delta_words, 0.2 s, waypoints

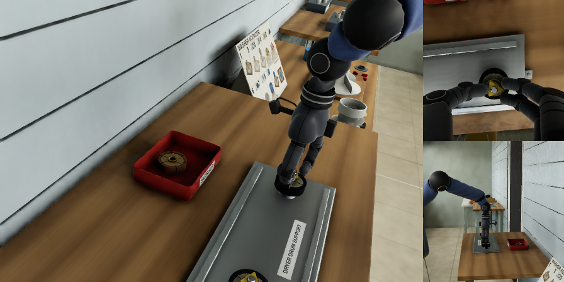R 235 474 630, 0 100 0, 54 0 84, 23, tips 0 -23 159, 15 23 160, -15 23 160. Camera 536, 7 54 84, 99 -13 0

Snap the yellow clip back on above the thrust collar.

R right 0 tipaway 0 close 6t500501500i500495500m500495500
